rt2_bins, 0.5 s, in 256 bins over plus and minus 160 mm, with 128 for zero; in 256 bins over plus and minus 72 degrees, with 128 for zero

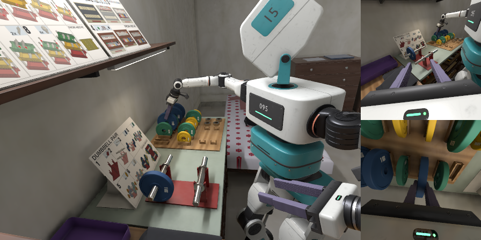R 401 -722 138, 36 -22 -91, 52 85 0, 24. L 326 283 285, 36 -88 -31, -93 -38 0, 64. Base. Camera 638 640 695, -22 -89 -40, -96 28 -10

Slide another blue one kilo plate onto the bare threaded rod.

0 132 167 210 129 129 128 235 128 128 128 128 128 128 128 128 128 128
